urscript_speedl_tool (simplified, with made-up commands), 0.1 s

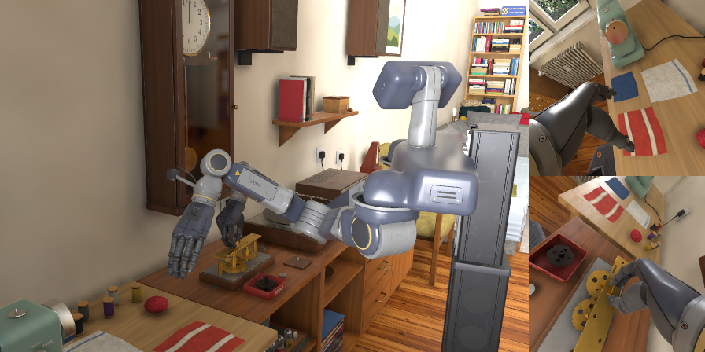R -88 591 1486, 7 99 9, -52 11 -85, 15, tips 15 31 124, 24 61 125, 6 61 125, -10 43 56, -22 42 51. L -179 461 1046, -7 99 14, 32 -11 94, 96, tips 15 12 123, 21 -106 124, 4 -106 125, -13 -107 122, -28 -104 102. Base. Camera 709, 0 24 97, 100 -2 0

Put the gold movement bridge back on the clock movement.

right: speedl(in_tool([-0.003, -0.001, 0.021, 0.00, 0.00, 0.00]), a=5)
right: rq_move(253)
right: set_thumb([0.000, 0.000, 0.000])
right: set_index([0.000, 0.000, 0.000])
right: set_middle([0.000, 0.000, 0.000])
right: set_ring([0.000, 0.000, 0.000])
right: set_little([0.000, 0.000, 0.000])
left: speedl(in_tool([0.000, 0.000, 0.000, 0.00, 0.00, 0.00]), a=5)
left: rq_move(0)
left: set_thumb([0.000, 0.000, 0.000])
left: set_index([0.000, 0.000, 0.000])
left: set_middle([0.000, 0.000, 0.000])
left: set_ring([0.000, 0.000, 0.000])
left: set_little([0.000, 0.000, 0.000])
set_base([0.000, 0.000, 0.00])
